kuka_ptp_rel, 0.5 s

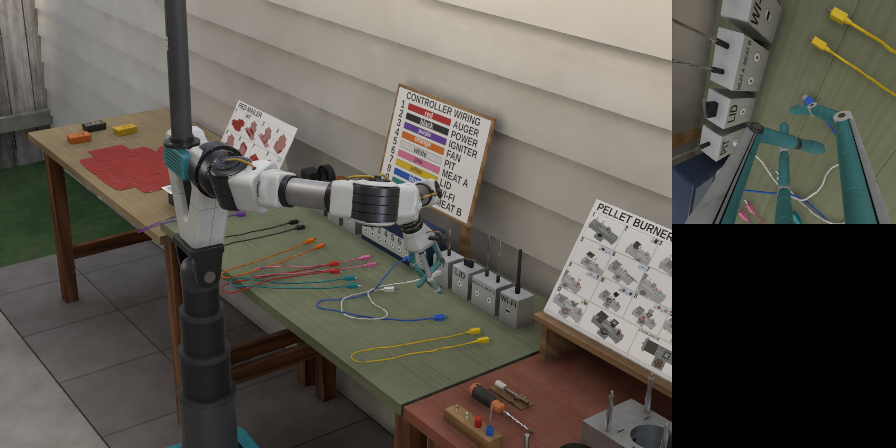R joints 107 66 -121 110 -112 58 59, 556 -319 86, 42 -5 -91, -90 11 -42, 47, tips 0 54 154, 15 9 200, -16 9 200. Torso joints 416. Base. Camera -908 -2318 1330, 46 80 -40, 87 -50 0

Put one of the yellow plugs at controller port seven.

PTP_REL {A1 -0.04, A2 9.03, A3 -1.68, A4 -5.67, A5 2.17, A6 -3.28, A7 -11.21}
GRIP(46.6)
SET_torso({t1 -1.2})
